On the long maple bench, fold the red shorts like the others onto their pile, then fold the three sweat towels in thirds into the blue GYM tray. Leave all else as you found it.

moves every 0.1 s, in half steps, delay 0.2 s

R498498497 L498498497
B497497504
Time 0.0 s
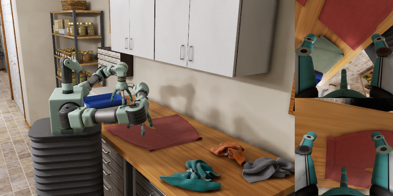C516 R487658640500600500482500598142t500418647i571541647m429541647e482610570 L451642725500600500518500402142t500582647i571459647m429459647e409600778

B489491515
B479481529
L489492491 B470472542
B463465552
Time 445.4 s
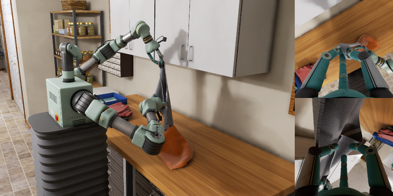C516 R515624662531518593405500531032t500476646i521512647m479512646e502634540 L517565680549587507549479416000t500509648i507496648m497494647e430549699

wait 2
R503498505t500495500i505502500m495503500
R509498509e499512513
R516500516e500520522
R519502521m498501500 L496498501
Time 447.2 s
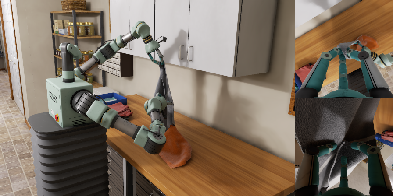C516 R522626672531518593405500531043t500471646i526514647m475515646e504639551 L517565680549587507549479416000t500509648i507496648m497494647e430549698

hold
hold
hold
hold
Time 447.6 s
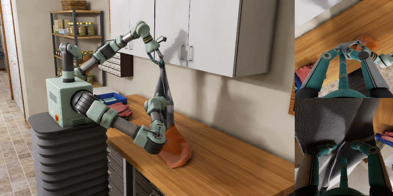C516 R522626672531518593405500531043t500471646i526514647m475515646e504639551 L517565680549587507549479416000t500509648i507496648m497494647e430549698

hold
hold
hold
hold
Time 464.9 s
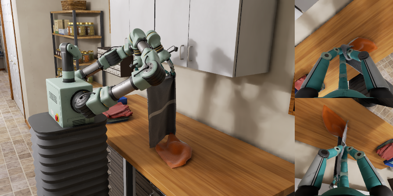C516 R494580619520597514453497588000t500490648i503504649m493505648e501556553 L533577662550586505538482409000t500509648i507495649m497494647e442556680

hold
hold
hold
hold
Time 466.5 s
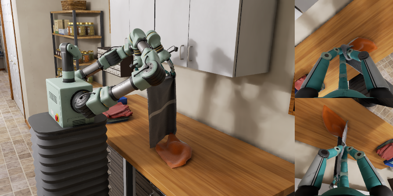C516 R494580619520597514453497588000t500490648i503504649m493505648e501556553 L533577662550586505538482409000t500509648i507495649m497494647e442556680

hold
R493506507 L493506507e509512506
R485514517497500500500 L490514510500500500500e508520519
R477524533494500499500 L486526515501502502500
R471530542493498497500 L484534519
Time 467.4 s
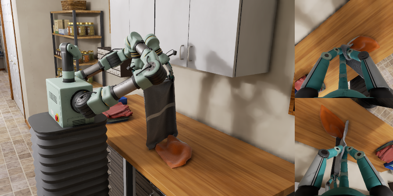C516 R490586626521597510452501588000t500490648i503504649m493505648e503557563 L531584664550587505537483409000t500509648i507496649m497494647e442561689

R468536544 L477538523500498503500
R468536544500500500500 L477538526498498504500
R466538546 L477536530498498504500
R467538547 L477536533498498504500
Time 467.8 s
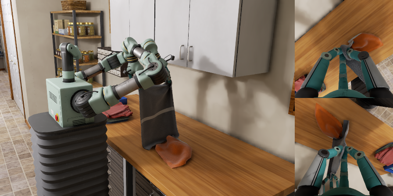C516 R484593634522597508452503588000t500490648i503504649m493505648e505560574 L527592669548588504538484409000t500509648i507496649m497494647e441566698

R469538546 L475536534498498504500
R469538546 L475536537
R469538543498500501500 L475536537498498504500
R469538543 L476536539
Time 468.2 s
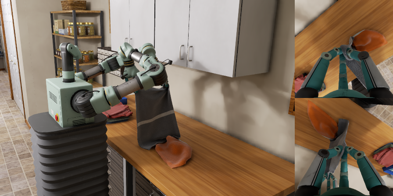C516 R478601643522597508452504588000t500490648i503504649m493505648e506564586 L524599674546589504539483410000t500509648i507496649m497494647e439570706

R470538545 L476536539498498504500
R470536545 L476538539
R470536545501500502500 L476536539501498504500e487536534
R470536545 L477536540501498504500e486534532
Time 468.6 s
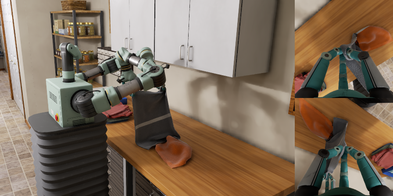C516 R473608651521598507452504588000t500490648i503504649m493505648e505569598 L520607682544590503541483410000t500509648i507496649m497494647e435575714

R473536545501500502500 L477536540501498504500
R474536547502498503500 L477538540499498506500
R474534547 L476536543
R474534547503500505500 L478536545501500504500
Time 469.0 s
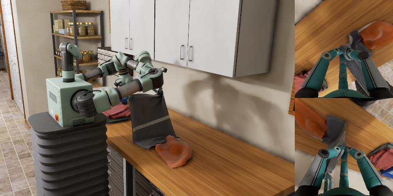C516 R468616660520598507452504588000t500490648i503504649m493505648e503574608 L516614690542591504542484411000t500509648i507496649m497494647e432581721

R475534549503500505500 L476536546501500504500
R477534548 L476536546502500506500
R477534548502498503500 L477536548502498506500
R477534548503498505500 L477536548502498506500
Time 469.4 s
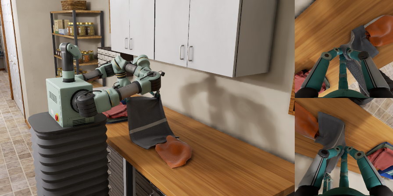C516 R464623670517598508452501588000t500490648i503504649m493505648e501580617 L511622698539592504543485411000t500509648i507496649m497494647e428585727

R477534548 L477536548501498504500
R476534546503500505500 L477536548501500504500
R477534548 L479536546501500504500
R476536546503500505500 L478536545499498506500
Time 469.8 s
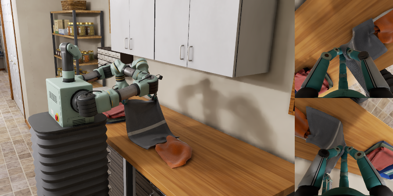C516 R459630679514598510451499587000t500490648i503504649m493505648e497586624 L507629708535593504545487411000t500509648i507496649m497494647e423589732

R478536545503498505500 L478536545500498507500
R478536545503498505500 L476536543
R479536544503500505500 L478536542502500506500e483530514
R478536542505500507500 L478538542502500506500
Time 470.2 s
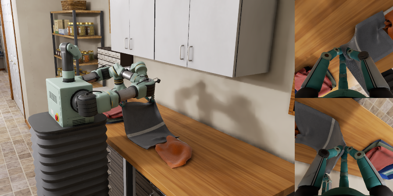C516 R455637689512599511451496587000t500490648i503504649m493505648e493593631 L503637717532595504546489412000t500509648i507496649m497494647e418593736

R476538543505500507500 L480538541502498506500
R476538543505498507500 L480538541502498506500
R476538543503498505500 L480538541500498507500
R478538542505500507500 L478536542500498507500
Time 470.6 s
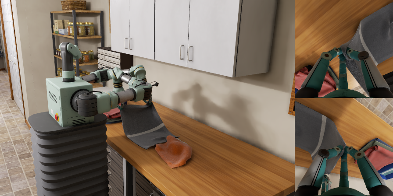C516 R451643697508599513451493587000t500490648i503504649m493505648e489599636 L499643725529596505546491412000t500509648i507496649m497494647e414598739

R478538542506500505500 L477538540502500506500
R479538539505500507500 L479536539502500506500
R481530533 L483530531
R484524523502498503500 L488522521501500504500
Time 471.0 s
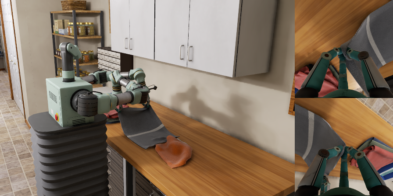C516 R446652707504599515451488586000t500490648i503503649m493505648e484606641 L495652734524597505547493412000t500509648i507496649m497494647e411601742

R491512511 L492512510
R497504502503500500500 L496502501
hold
hold
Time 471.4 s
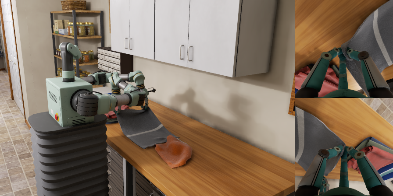C516 R443658712501599516450486586000t500490648i503503649m493505648e480611644 L492658740521598506548495412000t500509648i507496649m497494647e409603743

R499496496
hold
hold
R501496494 L500496497
R501496492 L503494493
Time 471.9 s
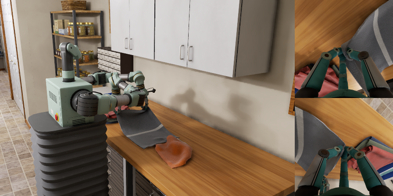C516 R443658712501598517451486586000t500490648i503503649m493505648e480611644 L492658739521598506548495412000t500509648i507496649m497494647e409603743

hold
hold
hold
hold
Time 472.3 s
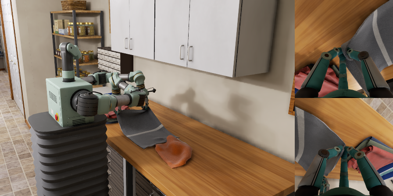C516 R444658712501598517451486586000t500490648i503503649m493505648e480611643 L493657739521598506548495412000t500509648i507496649m497494647e410603742

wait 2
R505496487 L503498491503498500500
R512498475503498500500 L508498480505496504500
R521498461504496502500 L516498467509496506500
R527500452505496504500 L522500458512494506500
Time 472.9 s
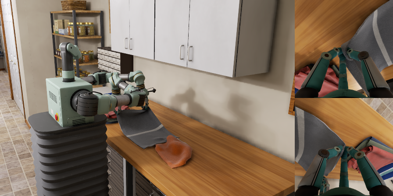C516 R444658712501598517450486586000t500490648i503503649m493505648e481611643 L493657739521598506548495412000t500509648i507496649m497494647e410603742

R529500448505496504500 L526502453513494508500
R529504448505496504500 L526504453513492508500
R526504450505496504500 L525504456513494508500
R526506450505496504500 L524506457512494506500
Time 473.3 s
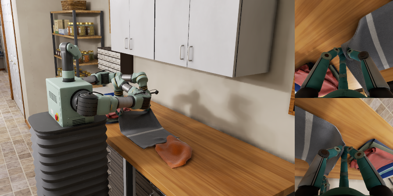C516 R449658704499598520449482584000t500490648i503503649m493505648e488613635 L496658733516598513551503414000t500509648i507496649m497494647e417601738

R525508451508498504500 L524510457513494508500
R525514451508498504500 L524514454513496508500
R526520453509500506500 L526520453516496509500
R526526453509498506500 L526524453515496507500
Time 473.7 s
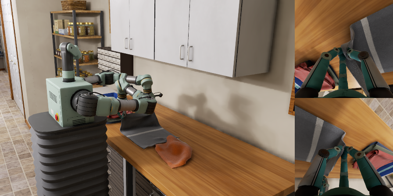C516 R454660695496597524447478582000t500490648i503503649m493505648e496618626 L501660725511597521554512417000t500509648i507496649m497494647e426599730

R524530454509498506500 L526528453513496508500
R522532455509498506500 L525532456513498508500
R522534458509500506500 L524534457514498510500
R522534458509500506500 L520534459514498510500
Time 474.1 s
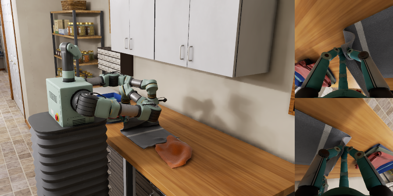C516 R458664688493595529447472580000t500490648i503503649m493505648e501625613 L506664718505595529555522420000t500509648i507496649m497494647e436600719

R520536459510500508500 L519534460514496510500
R520536462513498508500 L520536462511498509500
R518538463513498508500 L521538464511498509500
R519538465513498508500 L518538466510498510500
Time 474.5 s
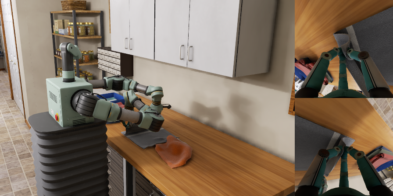C516 R463671679488593535449464578000t500490648i503503649m493505648e504634600 L511671710497592538555533423000t500509648i507496649m497494647e445604705

R514532471509498506500 L514532471509498509500
R510526479508500504500 L507524478506498505500
R502512489
L493502497503500500500
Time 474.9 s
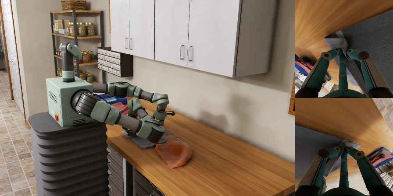C516 R467679673483589542450455574000t500490648i503503649m493505648e503643585 L516679703490589544553542426000t500509648i507496649m497494647e452611686

hold
R497498502
L491496501
hold
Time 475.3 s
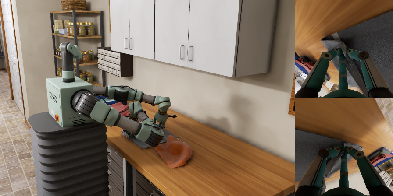C516 R468680672482588544450453573000t500490648i503503649m493505648e503645582 L517681702489588545553544428000t500509648i507496649m497494647e453614677

R497498500
R494498502
R493500505
hold
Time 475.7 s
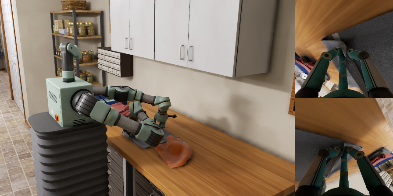C516 R468681672482588544450453573000t500490648i503503649m493505648e503645582 L517681702489588546553544428000t500509648i507496649m497494647e453614677

hold
hold
hold
Rt500521487i475484478m525485480 Lt500479487i474516479m522516481
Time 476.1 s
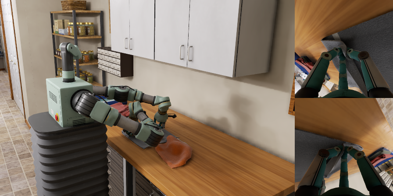C516 R468681672482588544450453573000t500490648i503503649m493505648e503645583 L517681702489588546553544428000t500509648i507496649m497494647e453614677

Rt500504494i494495490m507495491 Lt500496494i492505491m504506492
Rt500484499i517508498m486507498 Lt500516498i514493497m483494498
Rt500479499i523512499m478512499 Lt500520499i522488499m475489500
Rt500476500i528515500m476513500 Lt500525500i524486499m472488501
Rt500487500i517510501m485509501 Lt500514501i516491501m483492502
Rt500495500i508504500m494503500 Lt500505500i506496500m493497500
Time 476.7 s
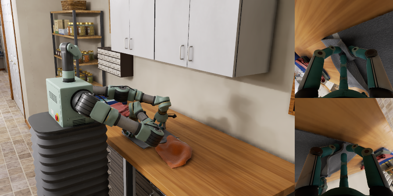C516 R468681672482588544450453573020t500479646i513508646m485509645e503645583 L517681702489588546553544428019t500521646i514492645m487491645e453614677

Rt500501501i501500501 Lm499500501
hold
Rt500501500
Lm501500500
hold
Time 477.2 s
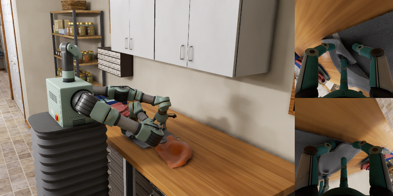C516 R468681672482588544450453573052t500466647i529517647m471517646e503645583 L517681702489588546553544428051t500534647i529483646m471483646e453614677

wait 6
R498490497499498498500 L493490497499498498500
R500478490497496495500 L496478491497496495500
R505462479493490490500 L497460482492492489500
R507448471491486487500 L495444482490488482500
R508438465489482484500 L494436485487484478500
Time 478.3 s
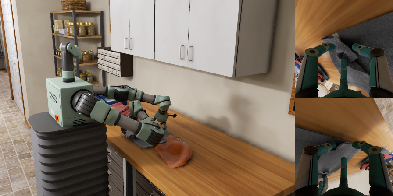C516 R468679671483589543448455573051t500467647i529516647m471517646e503643583 L517679701490589544555542428051t500533646i529483646m471483647e453614677

R504434461485478481500 L492434489484482477500e483466570
R503432459482476481500 L490432490483480475500
R503434459482474481500 L487434492483478475500
R503432459482474481500 L485432493483478475500
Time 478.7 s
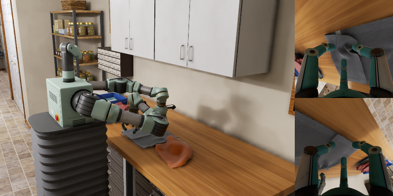C516 R470668664488593534435467569051t500467647i529516647m471517646e509631584 L518668698499593536567527431051t500533646i529483646m471483647e450604692

R500434458482474481500 L482434495481478477500
R499434457482474481500 L479434495481478477500
R499436457482474481500 L477434494481478477500
R499442460485478481500 L475442496484480477500
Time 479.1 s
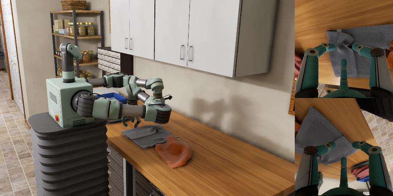C516 R472657656494597523423481561051t500467647i529516647m471517646e513615587 L516657696508596527578511439051t500533646i529483646m471483647e445599706

R497452468488482486500 L479452498487484482500
R497468478491488491500 L484468499492488489500
R498484490
hold
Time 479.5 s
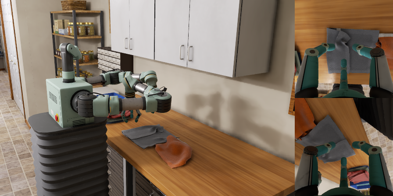C516 R472647649503599513413496550051t500467647i529516647m471517646e513600588 L513647695520596519586493449051t500533646i529483646m471483647e438596716

L497498500
hold
hold
hold
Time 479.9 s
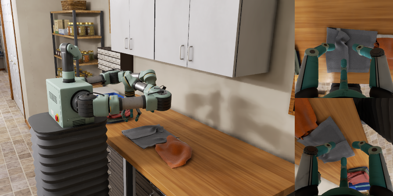C516 R472645647504599511412498547051t500467647i529516647m471517646e513598588 L512645695521596518587490452051t500533646i529483646m471483647e437595717

hold
L494498502
hold
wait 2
L493508497
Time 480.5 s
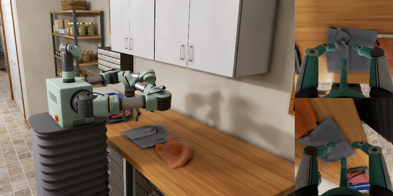C516 R472645647504599512412498547051t500467647i529516647m471517646e513598588 L512645695521596518587490452051t500533646i529483646m471483647e437595718

L491520494500502497500
L490538492500504497500
L489548491502506496500
L489556491500506497500
L490554492502508496500e498534504
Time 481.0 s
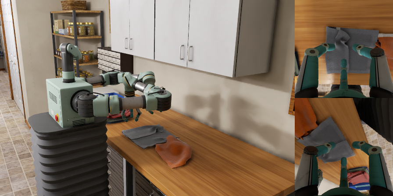C516 R472645647504599512412498547051t500467647i529516647m471517646e513598588 L511649695522596518586489451051t500533646i529483646m471483647e436598719

L491554494502506496500
L492552496502506496500
L495552496502506496500
L496550498502506496500e499532498
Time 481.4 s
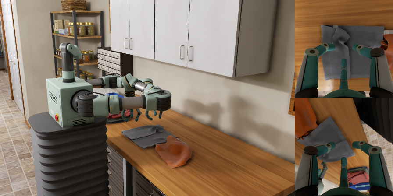C516 R472645647504599512412498547051t500467647i529516647m471517646e513598588 L510659693525595519584488447051t500533646i529483646m471483647e435604720

L496548498502506496500e499522498
L497548500502506499500e497520500
L505548504
L514550510500502500500
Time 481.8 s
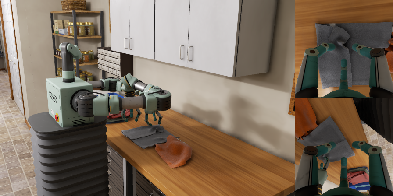C516 R472645647504599512412498547051t500467647i529516647m471517646e513598588 L509670693528594519582487444051t500533646i529483646m471483647e434610721

L525538514
L533524519
L539510521
L542502525
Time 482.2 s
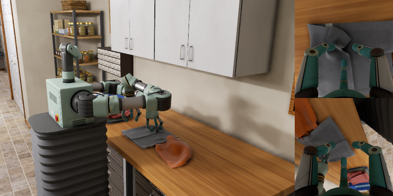C516 R472645647504599512412498547051t500467647i529516647m471517646e513598588 L512679694528594519581488442051t500533646i529483646m471483647e435615719

L544498528
L547496528
L549496532
L552494532
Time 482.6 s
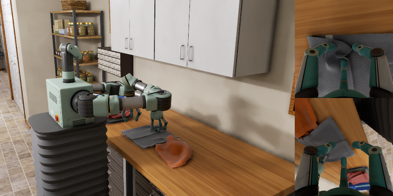C516 R472645647504599512412498547051t500467647i529516647m471517646e513598588 L520681699528594519581488442051t500533646i529483646m471483647e438616714

L545494527
L535492519
L520476511
L511456505
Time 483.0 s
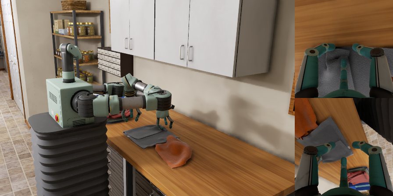C516 R472645647504599512412498547051t500467647i529516647m471517646e513598588 L530680705528594518581488442051t500533646i529483646m471483647e444616705

L503440500
L498438497
L492440496
L488444494
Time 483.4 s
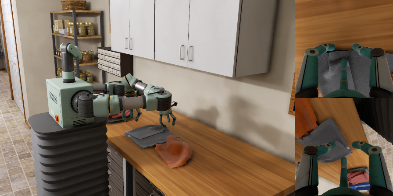C516 R472645647504599512412498547051t500467647i529516647m471517646e513598588 L534674706528594519580487442051t500533646i529483646m471483647e447612701

L482448491
L476450487
L471450486
L467450481
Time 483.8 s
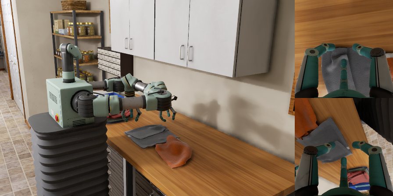C516 R472645647504599512412498547051t500467647i529516647m471517646e513598588 L534665706528594519580487442051t500533646i529483646m471483647e446605704

L461452479
L458456475e484482526
L461464479
L469474483
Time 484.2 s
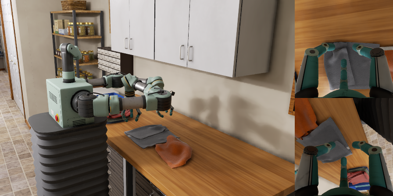C516 R472645647504599512412498547051t500467647i529516647m471517646e513598588 L528655702529594519581487442051t500533646i529483646m471483647e442599710

L480484489
hold
hold
hold
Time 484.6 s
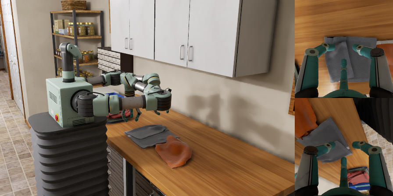C516 R472645647504599512412498547051t500467647i529516647m471517646e513598588 L523650699529594519580487442051t500533646i529483646m471483647e440597714

hold
R501502512500502500500 L501498502494496499500
R508506526498506501500 L508502504489490498500
R515516543496510501500 L515508507482482495500
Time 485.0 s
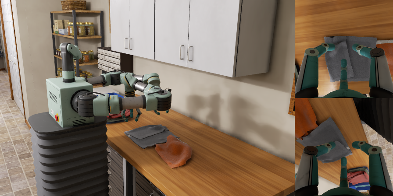C516 R472645647504599512412498547051t500467647i529516647m471517646e513598588 L522650698528594519581487442051t500533646i529483646m471483647e440596714

R521524554494514502500 L520512511478476496500
R521530558495516503500 L521516512473474497500
R520534557495516503500 L520522511472474495500
R518538553497516502500 L517528507472474495500
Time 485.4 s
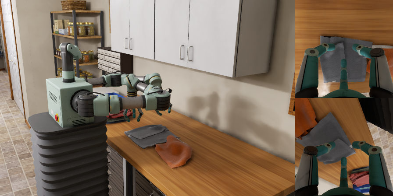C516 R475648654504600509415499552051t500467647i529516647m471517646e512599593 L525651699528595512586480452051t500533646i529483646m471483647e441599713

R515542550496516501500 L515530504472474495500
R516544547496516501500 L512532504472474495500
R515546543495516503500 L511536505474472494500
R514548541495516503500 L508538504474472494500
